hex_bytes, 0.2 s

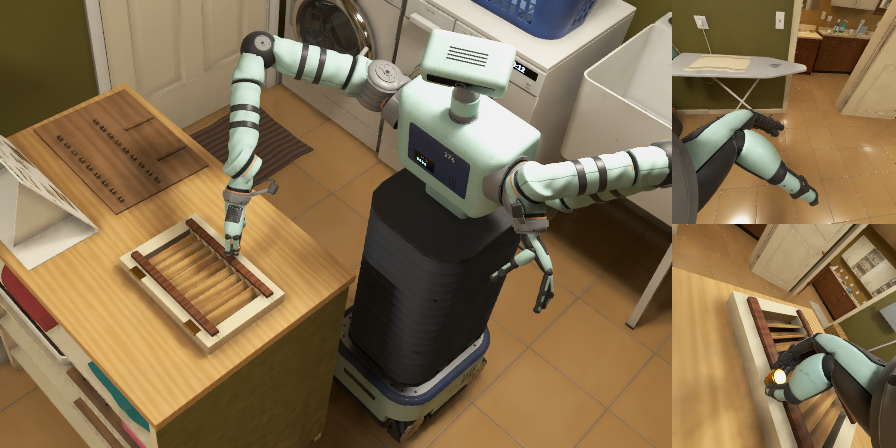R -99 1447 1216, 0 100 0, -21 0 -98, 19, tips 13 22 105, 21 52 106, 6 54 105. L 452 1149 899, -51 69 -51, -83 -25 50, 81, tips 13 10 103, 18 -89 104, 3 -89 105. Base. Camera 1505, 7 74 67, 100 -10 0

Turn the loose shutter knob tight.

8057FC805803803989F508008008008008008008007EF8018007FC7FF800800800000800800800800800800800800800800800800
